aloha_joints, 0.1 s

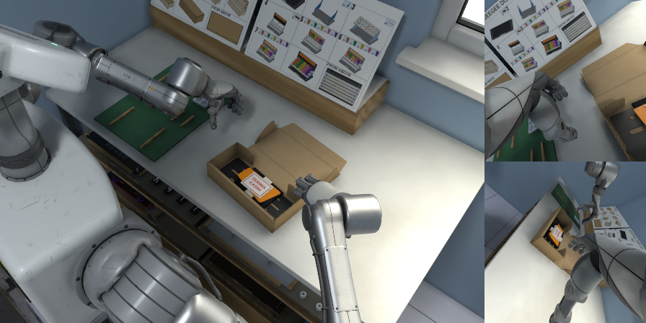R joints 20 49 -29 125 62 -64 -37, 557 -193 897, 34 1 -94, 11 99 5, 104, tips 7 -26 126, 25 129 124, 7 129 125, -12 129 121. L joints 45 57 -68 118 25 -69 85, 618 212 880, 0 -7 -100, -100 -7 0, 72, tips 11 -7 134, 25 -95 135, 7 -95 136, -11 -96 131. Torso joints 759. Base. Camera -24 -508 1854, 45 45 -77, 72 -69 1
[0.785, 0.999, -1.194, 2.061, 0.441, -1.206, 1.476, 0.70, 0.011, -0.007, 0.134, 0.025, -0.095, 0.135, 0.007, -0.095, 0.136, -0.011, -0.096, 0.131, 0.357, 0.847, -0.505, 2.181, 1.080, -1.123, -0.651, 1.00, 0.007, -0.026, 0.126, 0.025, 0.129, 0.124, 0.007, 0.129, 0.125, -0.012, 0.129, 0.121, 0.759, 0.000, 0.000, 0.000]

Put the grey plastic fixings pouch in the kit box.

[0.774, 1.070, -1.173, 1.991, 0.476, -1.103, 1.439, 0.74, 0.011, -0.004, 0.134, 0.025, -0.097, 0.135, 0.007, -0.097, 0.136, -0.011, -0.098, 0.131, 0.359, 0.847, -0.505, 2.182, 1.080, -1.124, -0.650, 1.00, 0.007, -0.027, 0.125, 0.025, 0.129, 0.124, 0.007, 0.129, 0.124, -0.012, 0.129, 0.121, 0.759, 0.000, 0.000, 0.000]
